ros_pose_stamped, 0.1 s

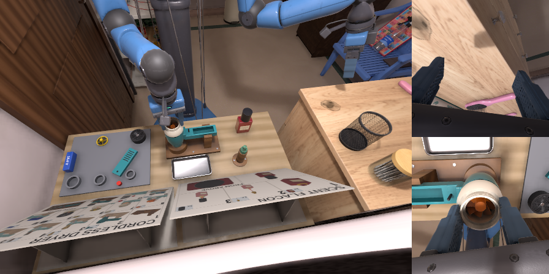R 480 -18 958, 0 0 -100, 20 -98 0, 51. L 359 620 1045, 24 35 -90, -79 62 3, 94. Base. Camera 843 52 1461, -51 6 -86, 11 99 1
right_pose: {position: {x: 0.4795, y: -0.0179, z: 0.9575}, orientation: {x: 0.995, y: 0.100, z: 0.001, w: 0.001}}
right_gripper: {position: 0.0507}
left_pose: {position: {x: 0.3591, y: 0.6195, z: 1.0453}, orientation: {x: -0.425, y: 0.879, z: 0.107, w: 0.191}}
left_gripper: {position: 0.0940}
base: {forward: 0.0000, left: 0.0000, turn_left: 0.000}

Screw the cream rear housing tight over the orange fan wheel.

right_pose: {position: {x: 0.4797, y: -0.0179, z: 0.9563}, orientation: {x: 1.000, y: 0.031, z: 0.001, w: 0.001}}
right_gripper: {position: 0.0407}
left_pose: {position: {x: 0.3593, y: 0.6195, z: 1.0454}, orientation: {x: -0.425, y: 0.879, z: 0.107, w: 0.190}}
base: {forward: 0.0000, left: 0.0001, turn_left: 0.000}
